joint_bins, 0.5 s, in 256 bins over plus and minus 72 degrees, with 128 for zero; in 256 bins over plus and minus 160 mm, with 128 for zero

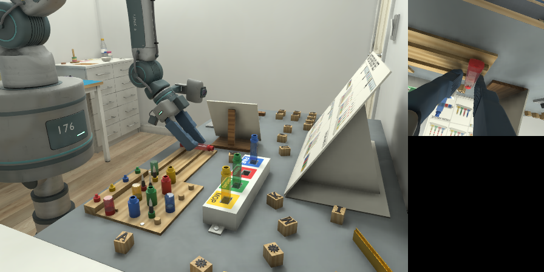R joints -15 49 130 15 -40 0, 557 100 30, 65 0 -76, 0 100 1, 28. Torso joints 250. Base. Camera 915 -613 336, -40 85 -34, 91 42 -2

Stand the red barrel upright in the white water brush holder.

131 124 130 126 130 127 45 128 128 128 128
